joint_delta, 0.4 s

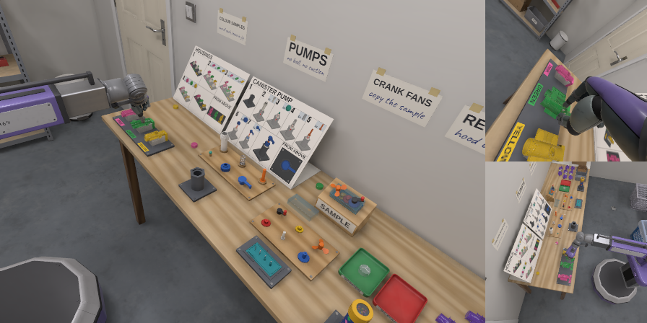R joints 20 91 105 36 -75 -88, 681 -111 101, 18 -10 -98, 50 87 1, 0, tips 15 37 121, 15 66 122, 7 32 73, -8 29 66, -17 31 59. Torso joints 589. Base. Camera -7 -951 745, 69 35 -63, 52 -85 10

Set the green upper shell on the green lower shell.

R483495510512475457500t500505499i500496499m500500500r500500498l501499502 B500500500
